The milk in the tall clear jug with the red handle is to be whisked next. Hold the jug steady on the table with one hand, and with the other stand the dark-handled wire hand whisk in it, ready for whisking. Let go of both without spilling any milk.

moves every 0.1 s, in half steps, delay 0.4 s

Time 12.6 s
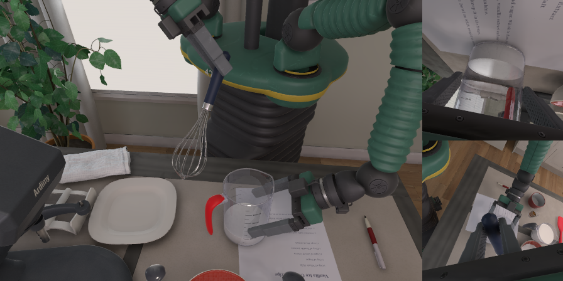C537 R513563386560579486533460415024e474504474 L527641362418555515482500402105e590531381

R538490481512516475500
R531494485508514480500
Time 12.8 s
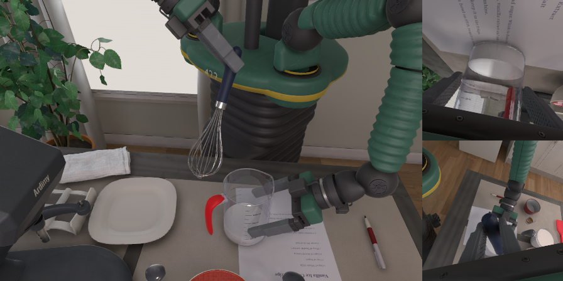C537 R518560382567573486523462410024e474507471 L527641362418555515482500402105e590531381

R521496493506510485500
R512496498504506492500
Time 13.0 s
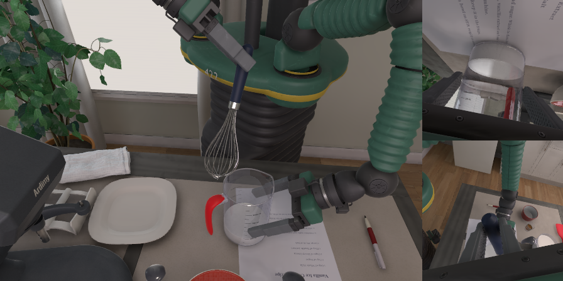C537 R523558379574566486513466407024e474510468 L527641362418555515482500402105e590531381

hold
R501496504499500498500
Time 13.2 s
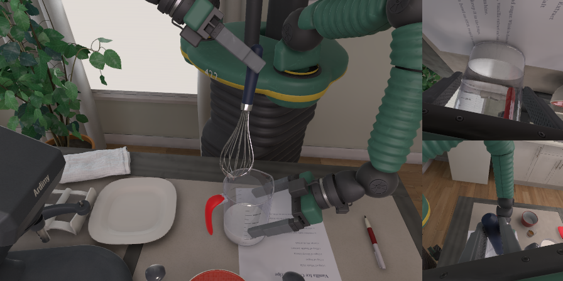C537 R528557376579560485504470405024e473512466 L527641362418555515482500402105e590531381

hold
R501498504500500500500
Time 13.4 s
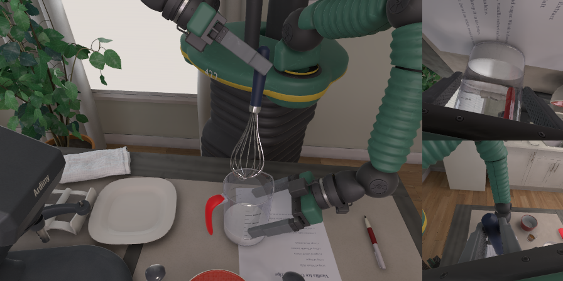C537 R530557375581556483499472404024e473512465 L527641362418555515482500402105e590531381

hold
hold
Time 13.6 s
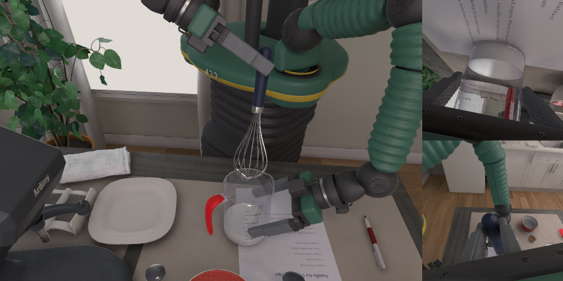C537 R531557375582555483498473404024e473513465 L527641362418555515482500402105e590531381

hold
hold
